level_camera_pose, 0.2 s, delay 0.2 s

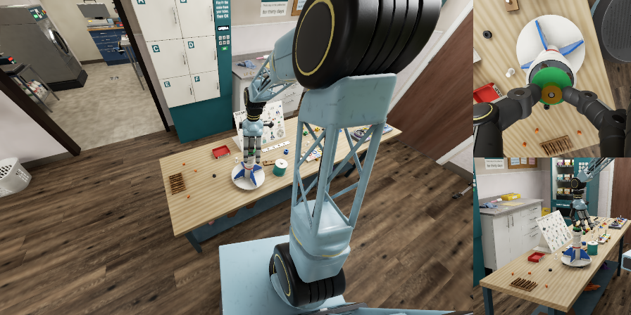R 76 587 624, 0 100 -1, -1 -1 -100, 23, tips 0 -25 176, 30 106 172, 0 21 178, -30 99 175. Base. Camera 876, 0 73 68, 100 0 0
R519647406500600499499499400023t500500500i500500500m500500500r500500500 B500500500

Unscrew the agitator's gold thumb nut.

R519647406500600499502499400032t500494500i500501500m500505499
